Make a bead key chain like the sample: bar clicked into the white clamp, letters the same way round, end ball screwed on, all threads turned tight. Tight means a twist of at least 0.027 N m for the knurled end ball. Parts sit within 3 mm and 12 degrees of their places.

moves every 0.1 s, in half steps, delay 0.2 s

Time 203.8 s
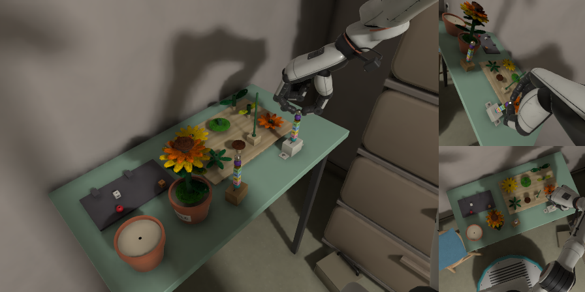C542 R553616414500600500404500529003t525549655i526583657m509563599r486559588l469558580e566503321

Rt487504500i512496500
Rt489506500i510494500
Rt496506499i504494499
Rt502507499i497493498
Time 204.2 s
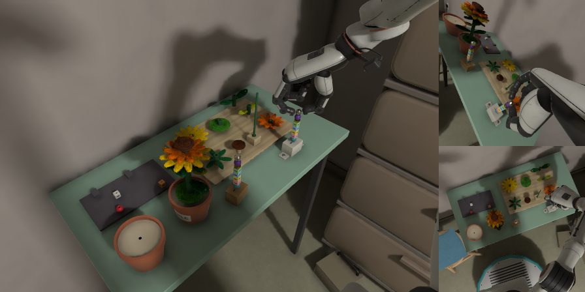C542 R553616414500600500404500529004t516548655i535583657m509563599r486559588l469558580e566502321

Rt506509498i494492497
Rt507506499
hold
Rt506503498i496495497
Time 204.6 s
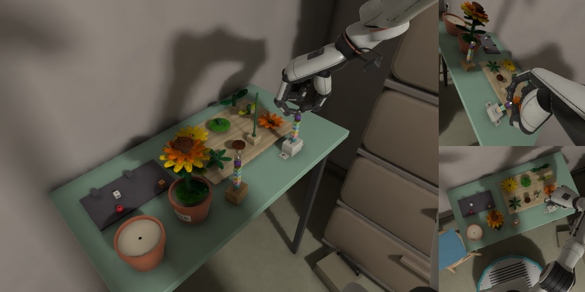C542 R553616414500600500404500529000t513556654i536576656m509563599r486559588l469558580e566502321

Rt507503498i496496497
Rt508503497i495496496
Rt508504497i495496497
Rt508505497i495495497
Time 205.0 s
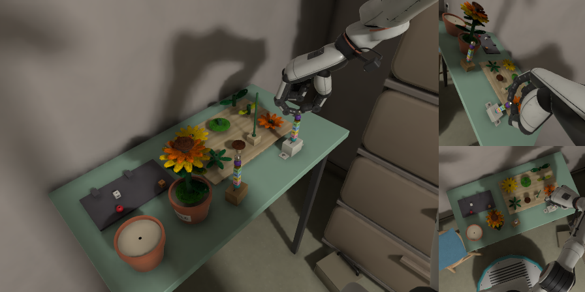C542 R553616414500600500404500529000t516554655i534578657m509563599r486559588l469558580e566502321

Rt508506497
hold
Rt503499500i499501500
Rt502497500i499504500
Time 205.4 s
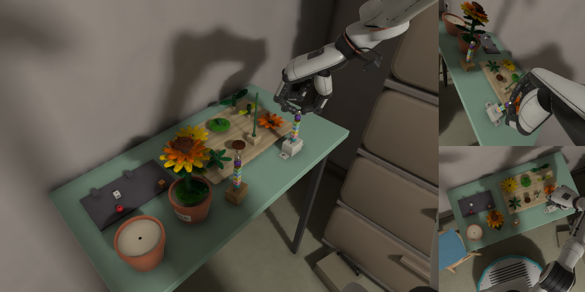C542 R553616414500600500404500529000t523551655i527580657m509563599r486559588l469558580e566502321

Rt501495500i499505500
Rt498496499i501503499
Rt493499500i506501500
Rt488503500i511497500
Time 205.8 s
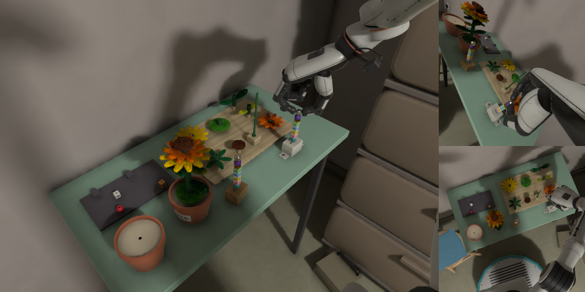C542 R553616414500600500404500529004t526548655i526584657m509563599r486559588l469558580e566502321

Rt487506500i511494500
Rt492507500i506494500
Rt500507499i500494499
Rt506508498i496492497
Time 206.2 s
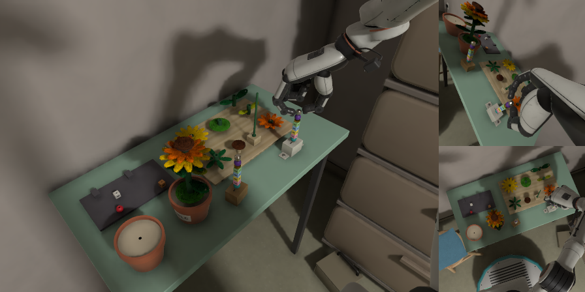C542 R553616414500600500404500529002t513549655i537582657m509563599r486559588l469558580e566502321

Rt507508498i495492497
Rt506504499i496495498
Rt506503499i496496498
Rt507503498i496496497
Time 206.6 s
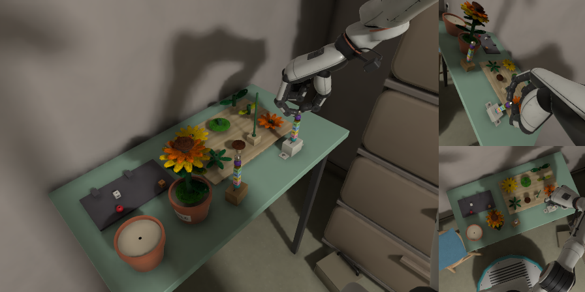C542 R553616414500600500404500529000t513556654i537576656m509563599r486559588l469558580e566502321

Rt507503498i495496497
Rt508504497i495496496
Rt509504497i495495496
Rt509505497i496495497
